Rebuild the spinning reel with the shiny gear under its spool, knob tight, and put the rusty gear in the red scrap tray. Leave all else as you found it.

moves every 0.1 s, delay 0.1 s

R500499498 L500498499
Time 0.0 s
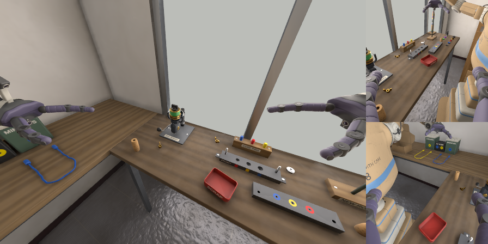C535 R562538300405531497497501600126t500426646i500574647e635534246 L429544312597524500502492400126t500575646i500426647e370509253

R500497498 L500497499
R500494498e498496503 L501494498e500496501
R500489498e497492505 L501490498e500491500
R500485498e496487505 L500485498e499486500
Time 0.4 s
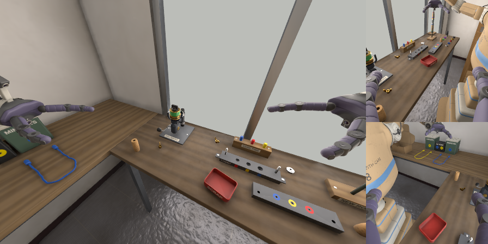C535 R562538300405531497497501600126t500426646i500574647e635534246 L430544312597524500502492400126t500575646i500426647e370510253

R500481499e496483505 L500480498e499484500
R500477499e496479505 L500476498e499482500
R500474498e495476505 L501473499e499481499
R500472498e495475505 L501472499e499479499
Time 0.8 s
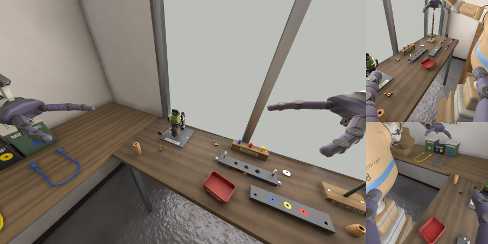C535 R563537301405531497497501600126t500426646i500574647e634535249 L430543313597524500502492400126t500575646i500426647e370511254

R500474498e496476504 L500474498e499479500
R500477498e497477503 L500476498e499479501
R500476499e497475503 L501475499e499479501
R501476499e497475503 L501475499e499479501
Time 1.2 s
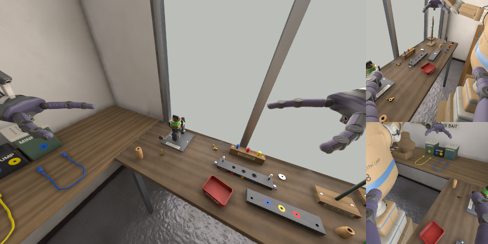C535 R563536302405531497497501600126t500426646i500574647e633534251 L430542314597524500502492400126t500575646i500426647e370510254

R500475498e497476503 L500476498e499479501
R500477498e497477502 L500477498e500478501
R500478498e497477502 L500477498e500479501
R500478499e497478502 L501477499e500480501
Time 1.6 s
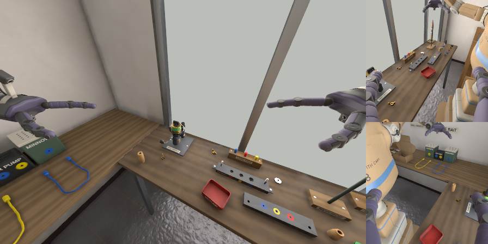C535 R563536303405531497497501600126t500426646i500574647e632535252 L430543315597524500502492400126t500575646i500426647e370512255

R500478498e497478503 L501477499e500480501
R500478498e497478503 L501477499e500480501
R501478498e498477502 L500477498e500480501
R501478498e498477501 L500478498e500480501
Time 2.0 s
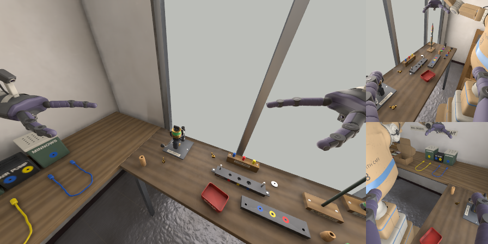C535 R563536304405531496497501600126t500426646i500574647e631535254 L430542316597524500502492400126t500575646i500426647e370512255

R500478498e498478501 L500478498e500480501
R500478498e498478501 L501478498e500480501
R500478498e498478501 L501478498e500480501
R500479498e499478501 L501479499e500480502
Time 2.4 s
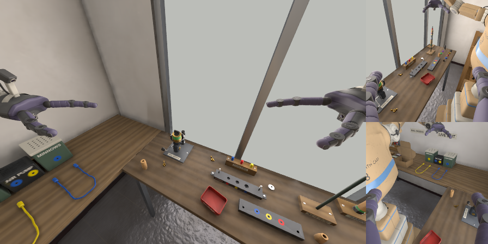C535 R563536304405531496497501600126t500426646i500574647e631533254 L430542316597524500502492400126t500575646i500426647e370511255

R500478498e499477501 L501477499e500480502
R500478498e499477501 L501477498e500479501
R500477498e499477501 L500477498e500479501
R500477498e499477501 L500477498e500479501
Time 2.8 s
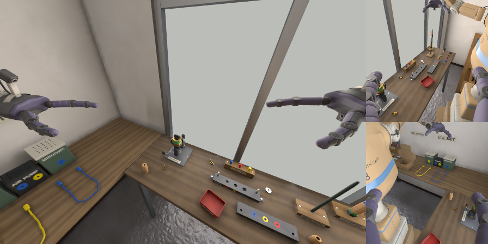C535 R563537304405531496497501600126t500426646i500574647e631534254 L430543316597524500502492400126t500575646i500426647e370512256

R500477498e499476501 L501476498e500479502
R501478498e499477501 L501477498e500480502
R501479498e499478501 L501478498e500480502
R500482498e499481501 L501482498e500481502
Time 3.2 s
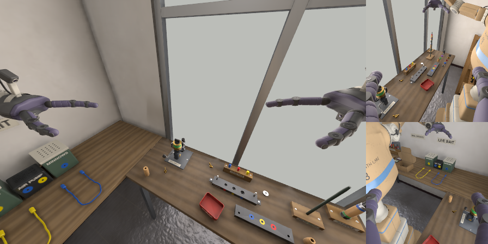C535 R564537305405531496497501600126t500426646i500574647e631534254 L430543316597524500502492400126t500575646i500426647e370512256

R500486498e500485501 L501486498e500482503
R500491498e500489501 L500490499e500489503
hold
hold
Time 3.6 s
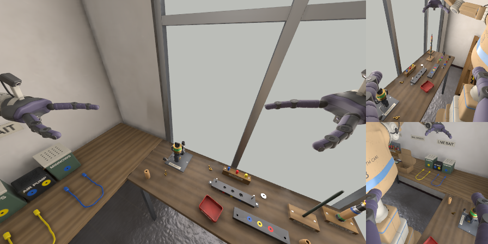C535 R563539305405531496497501600126t500426646i500574647e631535254 L430545317597524500502492400126t500575646i500426647e370512256

L501498498
hold
R501498498
B500500499
B502503490
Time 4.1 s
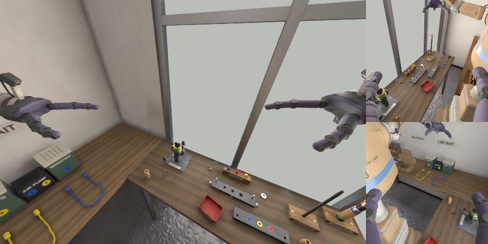C535 R563538305405531497497501600126t500426646i500574647e631534254 L430544317597524500502492400126t500575646i500426647e370511256

B506507473
B510511455
B513514442
B514516436
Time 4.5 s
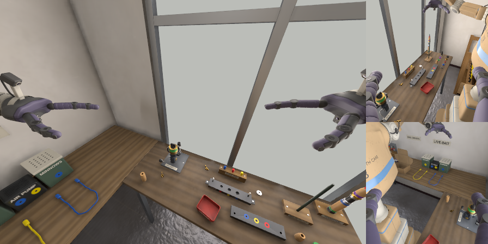C535 R564538305405531496497501600126t500426646i500574647e631534255 L430544317597524500502492400126t500575646i500426647e369512257

B514515438
B512513446
B509510462
B505506479
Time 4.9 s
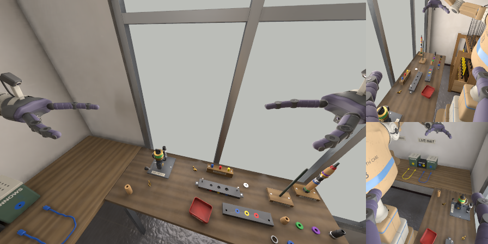C535 R564538305405531497497501600126t500426646i500574647e632534254 L430545317597524500502492400126t500575646i500426647e370512256

hold
hold
hold
hold
